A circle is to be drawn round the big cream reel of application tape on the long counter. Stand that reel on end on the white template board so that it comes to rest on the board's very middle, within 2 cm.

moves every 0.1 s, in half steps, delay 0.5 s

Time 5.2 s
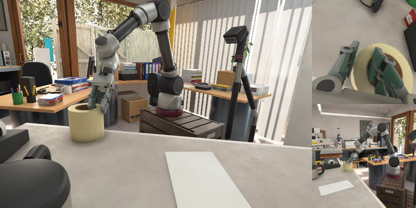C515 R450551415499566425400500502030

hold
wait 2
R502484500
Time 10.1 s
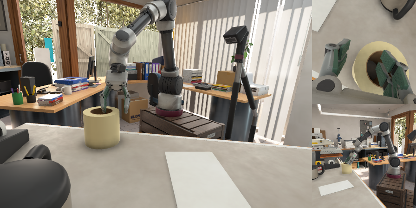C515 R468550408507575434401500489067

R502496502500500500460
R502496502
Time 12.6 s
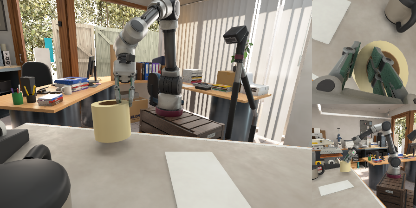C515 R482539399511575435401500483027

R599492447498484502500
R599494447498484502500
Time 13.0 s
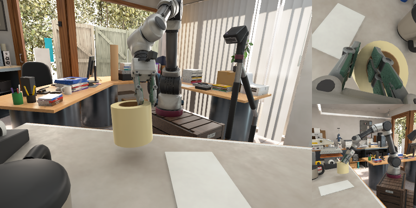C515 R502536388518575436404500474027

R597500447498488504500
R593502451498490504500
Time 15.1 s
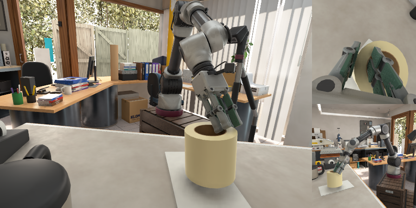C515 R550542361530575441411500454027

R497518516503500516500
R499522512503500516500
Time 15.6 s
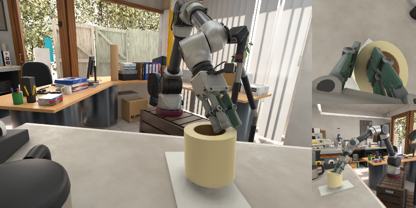C515 R550543362528576441411498454027

R500504504500500504500
R500500504
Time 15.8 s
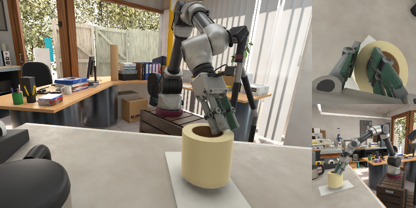C515 R549546363524578443411494455027

R500500504
hold
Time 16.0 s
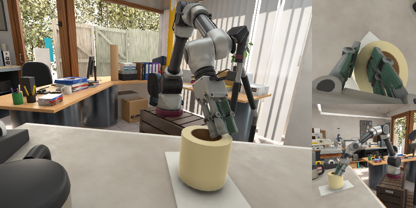C515 R549549363523579443411492454027

hold
R500492504
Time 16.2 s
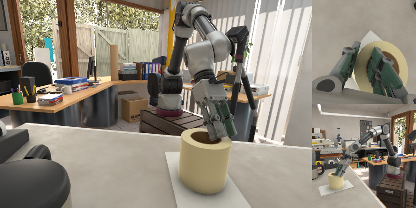C515 R549550363523579443411492455027

hold
hold
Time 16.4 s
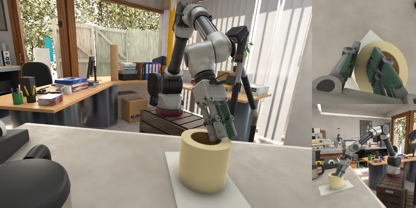C515 R549550363522579443411492454027

hold
R500492504
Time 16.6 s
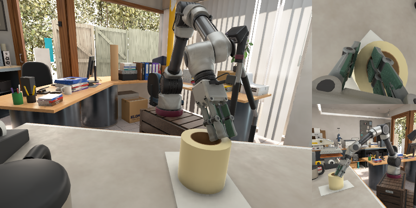C515 R549550363522579443411492454027

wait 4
R500496502500500500540
hold
hold
hold
R500496504
hold
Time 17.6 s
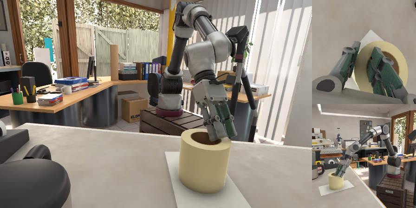C515 R549550363522579443411492454027

hold
hold
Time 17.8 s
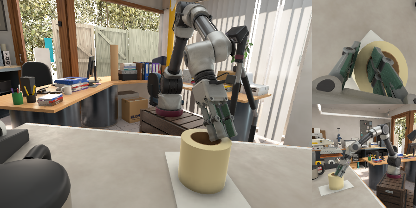C515 R549550363522579444411493455027

R500492504
R498482508
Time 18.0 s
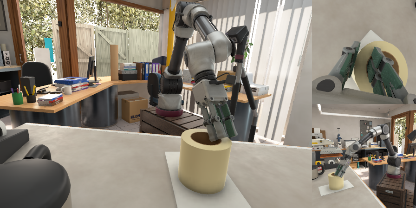C515 R549550363522579443411492455044

R495462516
R491442526498500498500
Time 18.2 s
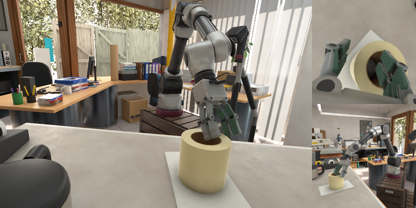C515 R549550363522579443411492454067

R488424535496500496540
R484412545497500490540
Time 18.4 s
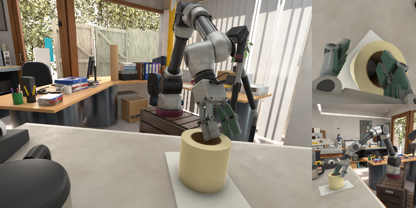C515 R549550363522579443411492454067

R481412551497500488540
R481422549497500488540
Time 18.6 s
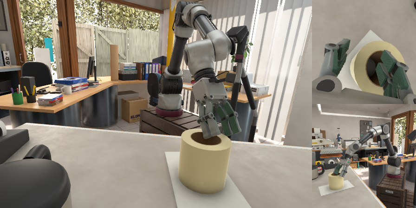C515 R549547364522579443411492455067

R486442539496500492529
R490460530
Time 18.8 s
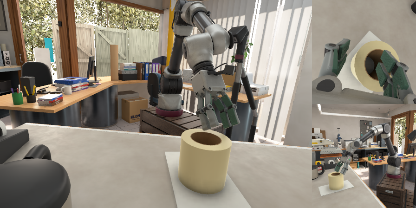C515 R548540367523578442411493455067

R495476518500498498500
R497486510
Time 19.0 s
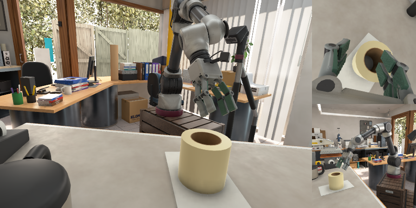C515 R546531373527576441411496455083

hold
hold
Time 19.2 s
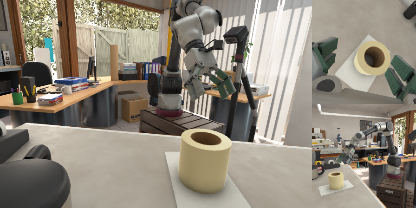C515 R544525377529574440411498455108

R502498502
hold
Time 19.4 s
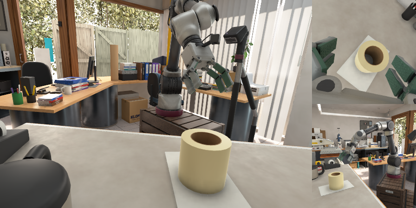C515 R544522379530574440411499454112

hold
hold
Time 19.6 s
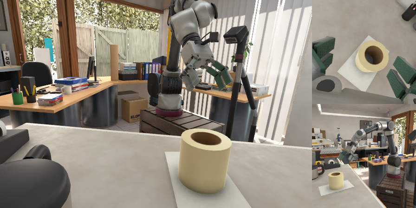C515 R543522379530574440411499454112

hold
R502498502
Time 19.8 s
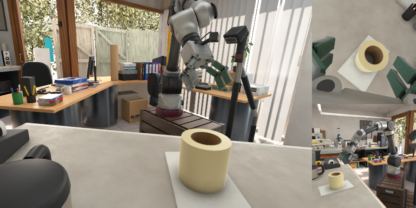C515 R543522379530574440411499454112

hold
hold
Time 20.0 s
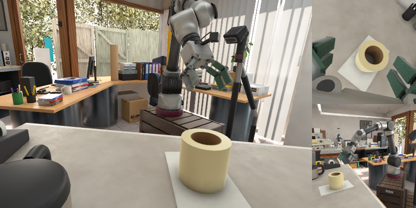C515 R543522379530574440411499454112

hold
hold
